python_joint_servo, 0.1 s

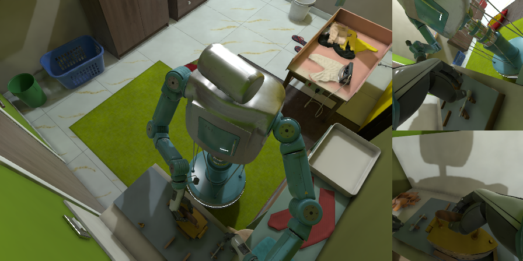R joints 32 14 -52 112 6 -68 87, 466 51 164, 12 65 -75, 98 -20 -2, 22, tips 14 27 124, 23 64 125, 6 62 125. L joints 60 45 -69 58 125 -86 -129, 462 264 94, 11 -36 -93, 58 78 -24, 19, tips 15 -30 124, 24 -64 125, 6 -64 125. Torso joints 350. Base. Camera 621 179 1274, -42 -25 -87, -52 86 1
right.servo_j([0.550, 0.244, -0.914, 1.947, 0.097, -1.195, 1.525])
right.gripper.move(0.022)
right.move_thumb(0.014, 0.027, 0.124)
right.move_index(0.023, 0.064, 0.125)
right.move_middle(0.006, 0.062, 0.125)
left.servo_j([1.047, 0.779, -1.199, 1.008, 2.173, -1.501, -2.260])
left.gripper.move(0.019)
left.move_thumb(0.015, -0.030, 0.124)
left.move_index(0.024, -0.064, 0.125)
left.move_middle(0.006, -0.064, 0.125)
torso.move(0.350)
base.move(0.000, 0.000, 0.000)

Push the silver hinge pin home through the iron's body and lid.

right.servo_j([0.551, 0.240, -0.916, 1.940, 0.097, -1.193, 1.525])
right.gripper.move(0.007)
right.move_thumb(0.017, 0.046, 0.118)
right.move_index(0.022, 0.054, 0.122)
right.move_middle(0.005, 0.054, 0.121)
left.servo_j([1.047, 0.778, -1.199, 1.004, 2.173, -1.503, -2.263])
